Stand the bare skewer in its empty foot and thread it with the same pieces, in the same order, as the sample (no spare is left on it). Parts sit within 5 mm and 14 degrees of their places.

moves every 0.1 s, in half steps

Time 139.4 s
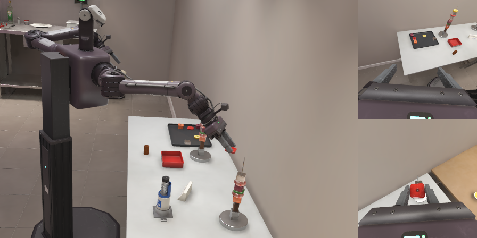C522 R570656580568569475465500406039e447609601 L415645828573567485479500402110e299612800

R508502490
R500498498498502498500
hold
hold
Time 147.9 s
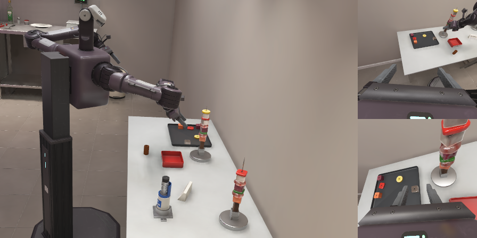C522 R529698740565572524513521403048e505632652 L415645829573567485480500402110e299612799

R503566564470498493500
R508564546474500493500
R509554526482502495500
R507534510
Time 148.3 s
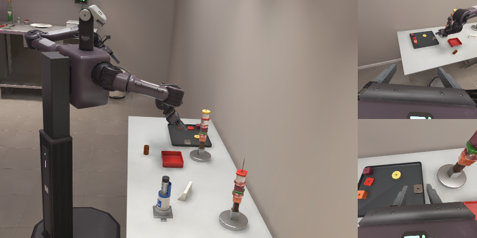C522 R530711751569572511514502401048e507639677 L415646829573567485480500402110e298612799

R506518498498500500500
hold
hold
R498498500
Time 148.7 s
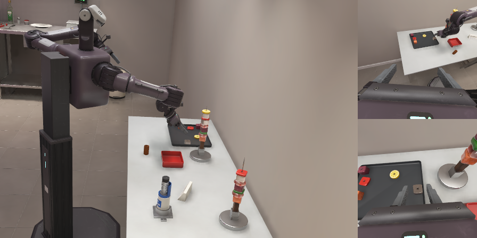C522 R532715751569572509514500401048e506640678 L415645828573567485479500402110e298612799

hold
R504506498
R512518499
R518532499
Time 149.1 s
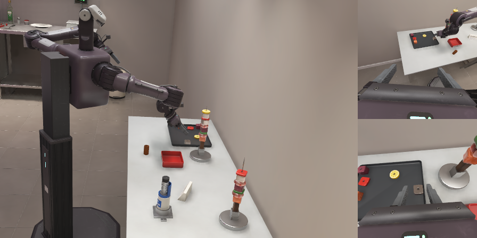C522 R532716752569572509514500401048e506640677 L415646829573567485479500402110e298612799

R522544501
R520546501
R510542500
R502534498
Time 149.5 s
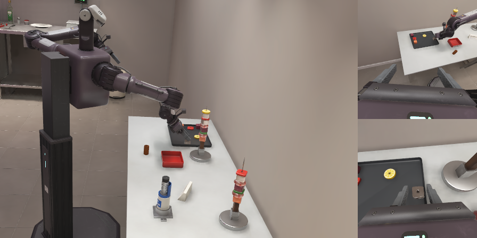C522 R537726752569572509513499401048e506642678 L415646829573567485479500402110e298612799

R498524498
R498514498
hold
hold
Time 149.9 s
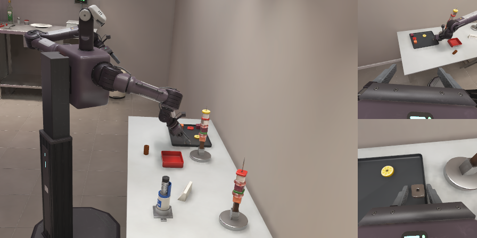C522 R537730752569572509514500401048e505643678 L415646829573567485479500402110e298612799

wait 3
R500500496
hold
R500500496
hold
hold
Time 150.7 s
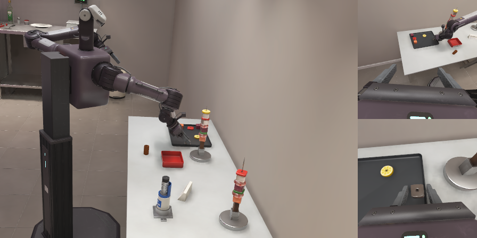C522 R537730752569572509514500401048e505643678 L415646829573567485479500402110e298612799

R500498498500500500497
R500498498500500500496
hold
hold
R498498498502500500497
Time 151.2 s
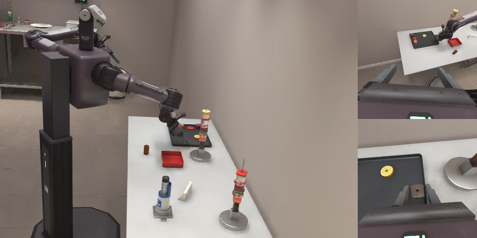C522 R537730752569572509514500401044e505643678 L415646829573567485479500402110e298612799

hold
R500500496500500500497
hold
R500498498500500500497
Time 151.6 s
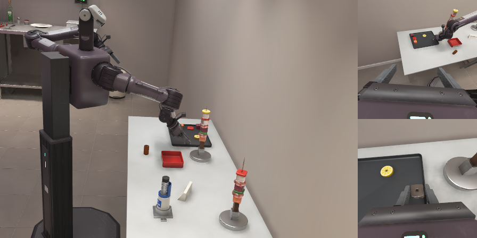C522 R537730752569572509514500401035e505643678 L415645829573567485479500402110e298612799

hold
R498498498500500500497
hold
R500500498500500500497
R500500498
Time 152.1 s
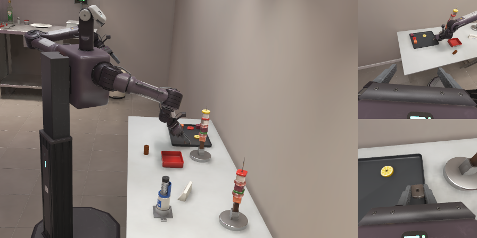C522 R537730752569572509514500401033e505643678 L415645829573567485479500402110e298612799

hold
hold
R498486496
R498468494
R497442488502500502500
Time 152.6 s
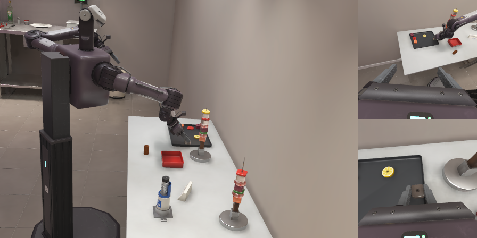C522 R537727752569572509514500401033e506642677 L415646829573567485479500402110e298612799

R493424478504500504500e507468470
R490414463504498504500
R487412447506498506500
R483420429506498508500
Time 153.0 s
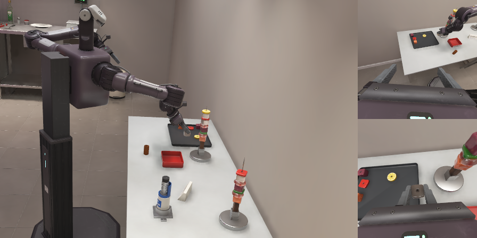C522 R535712746567574512515503401033e507635666 L415646829573567485479500402110e298612799

R482428419506498508500
R484436413505498510500
R487442407505498510500
R489448403506500508500
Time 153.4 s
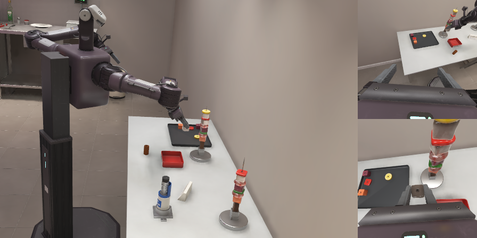C522 R531695726560578517516509402033e501628642 L415645829573567485479500402110e298612799

R489452401506502508500
R493456400504502508500
R495460398502502506500
R499462398502504506500
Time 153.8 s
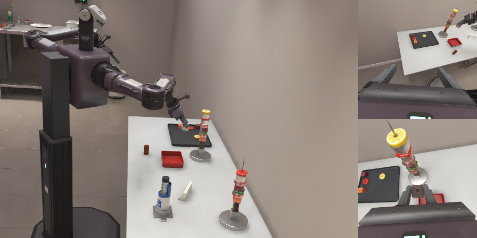C522 R529685704556580519515513402033e483623618 L415645828573567485479500402110e299612799

R501464396502504506500
R505464394502504504500e391502437
R507466396500506502500e400508453 Le502500502
R509468394500508502500e410508463
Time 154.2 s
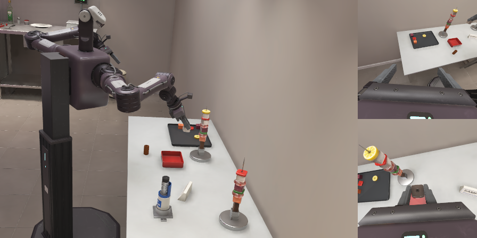C522 R530678681554582518511514402033e460623603 L415645828573567485479500402110e299613799

R515468395500508502500e419504474
R515470393498508502500
R519470395496510502500e440482489
R521470395496512500500
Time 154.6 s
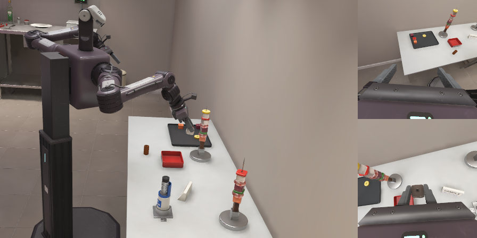C522 R534671658554583513504513401033e443622599 L415645828573567485479500402110e299612799

R523470395496512498500
R527470395496512498500
R529470395496512498500e484496499
R531472397494512496500e492500500
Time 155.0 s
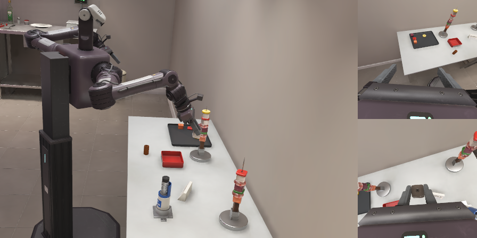C522 R540665635556583506495511401033e437620599 L415646828573567485479500402110e299612799

R535472398492514494500
R539472398494516494500
R541472398494516494500
R543472400492516492500e522490503
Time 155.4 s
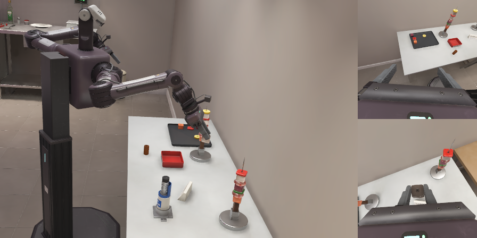C522 R549659612559580496485507401033e438617599 L415645828573567485479500402110e299612799

R547472402490518492500e528492503
R551474404490518492500e534496504
R555476409491518490500
R554482417493516490500
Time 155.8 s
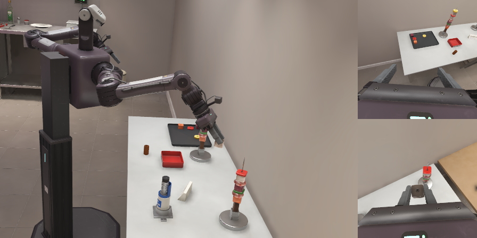C522 R561654591563576483472502404033e445616600 L415645828573567485479500402110e299611799

R552486428493514490500
R540494452494510494500
R527500473496506496500
R512500491
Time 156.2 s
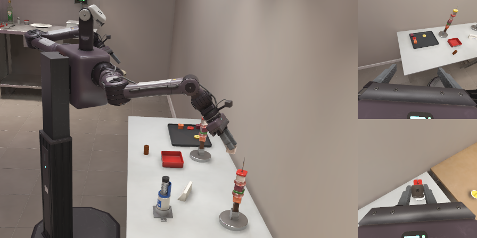C522 R570653579565572476465500406033e452615601 L415645828573567485479500402110e299611799

hold
hold
hold
hold
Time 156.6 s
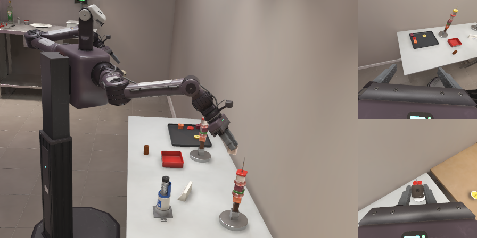C522 R571653579565572475465500406033e453615601 L415645828573567485479500402110e299611799

hold
R496498502
R496496504
hold
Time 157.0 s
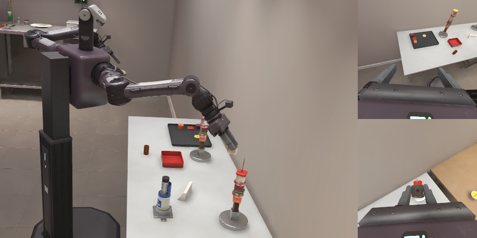C522 R571653580565572475465500406033e452615601 L415645828573567485479500402110e299611799

hold
hold
R508498496
R520498491
R533500486
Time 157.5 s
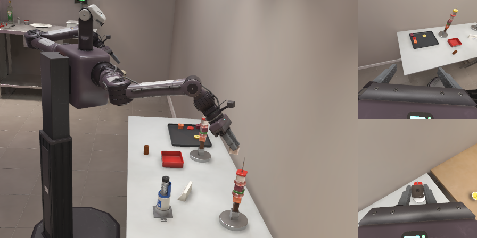C522 R572653579565572475465500406033e455615602 L415645828573567485479500402110e299611799

R537500486
R533500488
R525500489
R514500493
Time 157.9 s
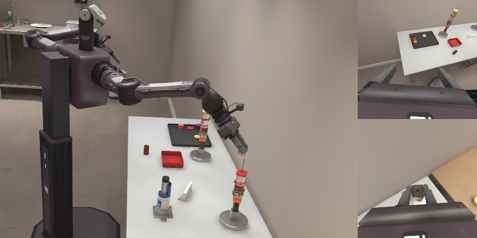C522 R581654576565572475465500406033e463615605 L415645828573567485479500402110e299611799

R506500496
R500502498
R498508500
R496514502
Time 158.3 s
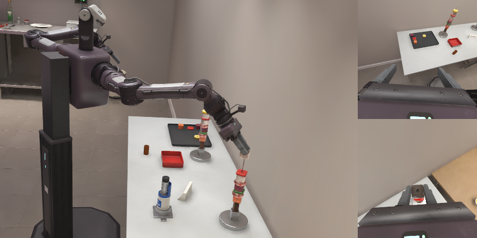C522 R582655575565572475465500406033e465615606 L415645828573567485479500402110e299611799

R496518500e496510498
R496534500
R498548500
R496552500
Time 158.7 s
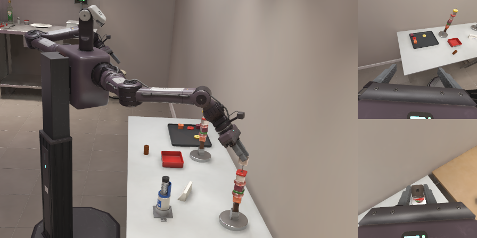C522 R582661575565572475465500406033e464617605 L415645828573567485479500402110e299612799

R496548500
R496532500
R496514502
R496502502
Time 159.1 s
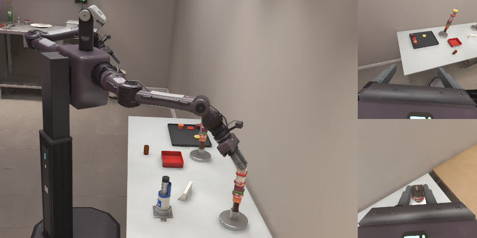C522 R582671575565572475465500406033e463617605 L415645828573567485479500402110e299612799

hold
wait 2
R498498500500500500525
hold
hold
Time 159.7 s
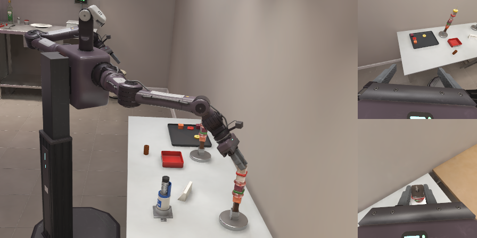C522 R582671575565572475465500406033e463617605 L415645828573567485479500402110e299612799

hold
hold
hold
R494496502
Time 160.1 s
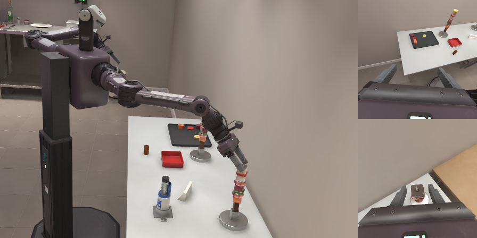C522 R582671575565572475465500406058e463617605 L415645828573567485479500402110e299612799

R480492507
R461486514
R439480525502502500500
R422482540504502504500e433494481
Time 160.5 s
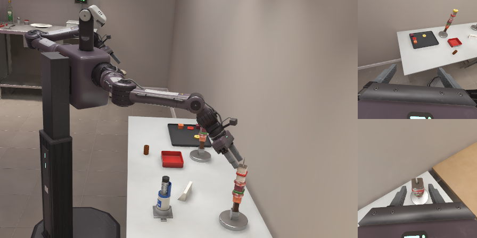C522 R575669578565572475464500407058e455615602 L415645828573567485479500402110e299612799

R419500560509502510500e449502485
R424520576513504517500e466502492
R432530585515504519500e478504495
R438534589515502519500
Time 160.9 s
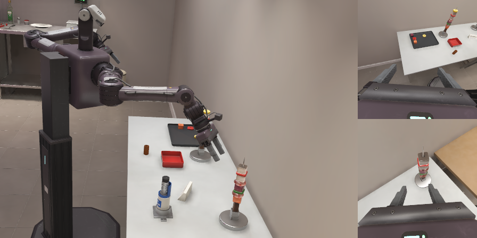C522 R558672594556580480462504408058e446616600 L415645828573567485479500402110e299611799

R439534591515500517500
R439536591515500515500
R443534593513500515500e498506500
R447532596513500513500e504512500
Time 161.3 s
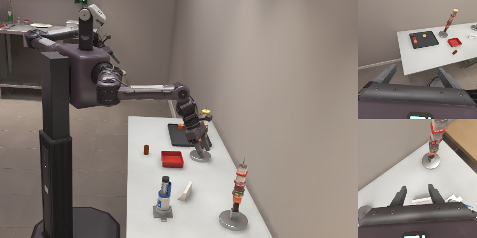C522 R547679611548587488461509408058e443616599 L415645828573567485479500402110e299612799

R453532598513498511500e508512500
R457530598514496509500e508508500
R459532600512496509500e514506501
R461530600510496506500e522504503
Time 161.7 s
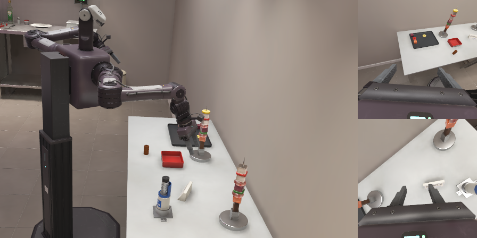C522 R536687636541591498462515409058e445618600 L415645828573567485479500402110e299612799

R465528602510494504500e530506505
R469528603510494502500e536506508
R473526603510494500500e544508510
R475524603508492500500
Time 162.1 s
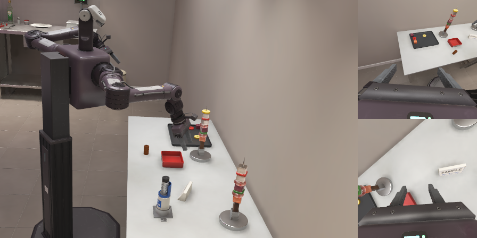C522 R530692656539592504464519409058e453620601 L415646828573567485479500402110e299612800

R479522605508490498500
R481524605506490498500
R485522605504488496500
R491520606504486494500
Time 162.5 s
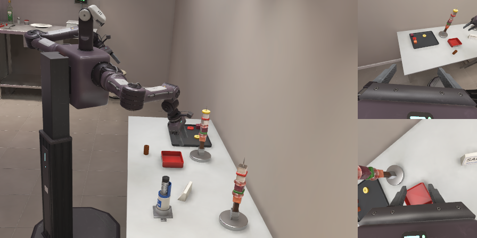C522 R526698682540591512473525407058e468621607 L415645828573567485480500402110e299612799

R495520606504486492500
R497520606502486490500
R501518606500486490500
R503516606501484488500
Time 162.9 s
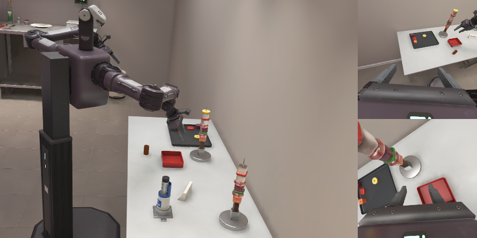C522 R526703703543588518483527405058e487625621 L415645828573567485480500402110e299612799

R509514607499482486500
R511514605497482486500e563520593
R517512605497480484500e553512595
R521510605495478484500
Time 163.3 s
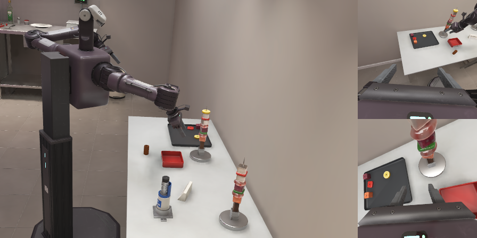C522 R529707730550583523501526404058e500629641 L415645829573567485480500402110e299612799

R523512603493478482500
R527512603493478480500
R533512600491476480500
R537512598489474479500
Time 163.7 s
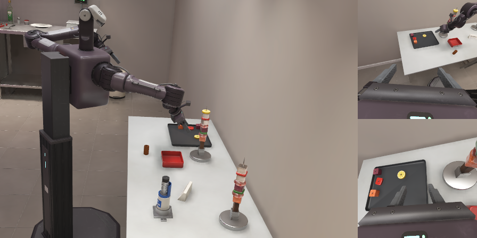C522 R534709751556578527518520404058e507633661 L415646829573567485480500402110e298612799

R541514596489474479500
R546516590489474477500e502502582
R546520576489478479500e498500576
R541524558491482484500
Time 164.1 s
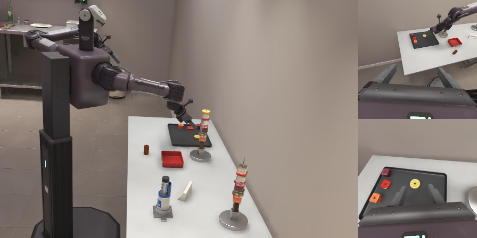C522 R545714774564571531540504409058e507634680 L415646829573567485480500402110e298612799

R526524533495488490500
R515518511
R508508498
R502502496
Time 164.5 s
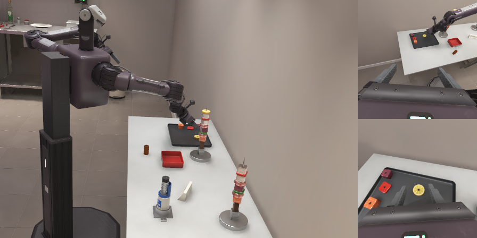C522 R549718779565569533545500411058e506636685 L415646829573567485479500402110e298612799

R500500496500500500500
hold
hold
hold
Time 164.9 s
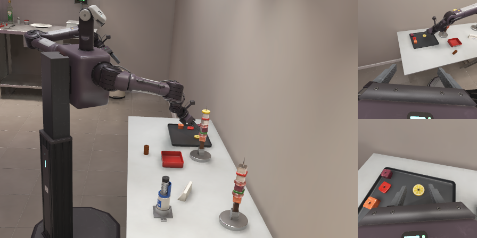C522 R549718779565569533545500411058e506636685 L415646829573567485479500402110e298612799

R500498494
R502500492
hold
hold
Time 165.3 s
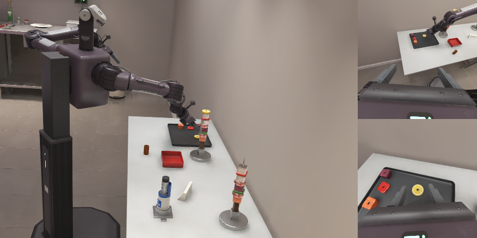C522 R549718778565569533545500411058e506636685 L415645829573567485479500402110e298612799

hold
R506510502
R514526505
R518540507
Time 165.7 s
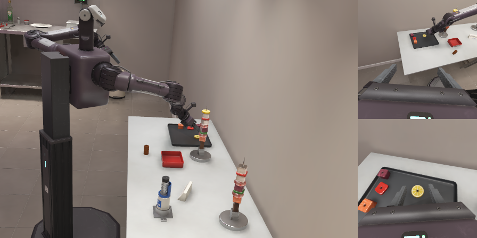C522 R551722779565569533545500411058e506637686 L415645829573567485479500402110e298612799

R518546509
R514544505
R506538500
R500526498
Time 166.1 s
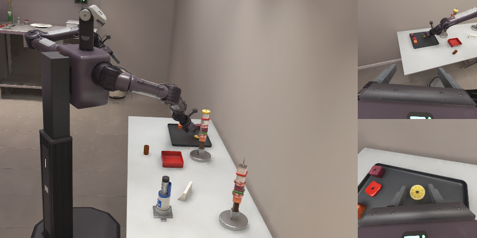C522 R554732781565569533545500411058e504642691 L415646829573567485479500402110e298612799

R498520496
hold
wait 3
R498498498500500500497
R498500498500500500496
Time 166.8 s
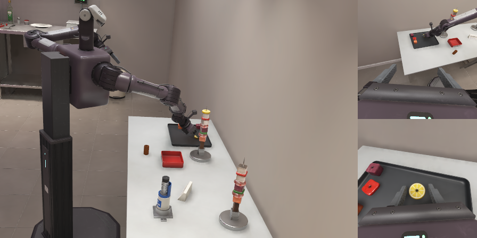C522 R554734781565569533545500411058e503643692 L415646829573567485479500402110e298612799

hold
R500498498
hold
R500498498500500500497
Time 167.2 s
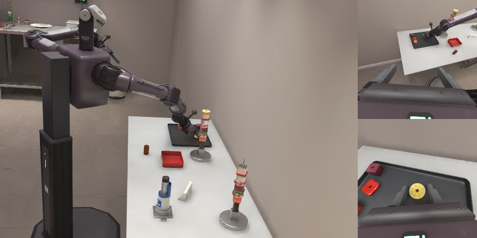C522 R554734781565569533545500411051e503643692 L415646829573567485479500402110e298612799

hold
R498498496500500500497
hold
R500498498500500500497
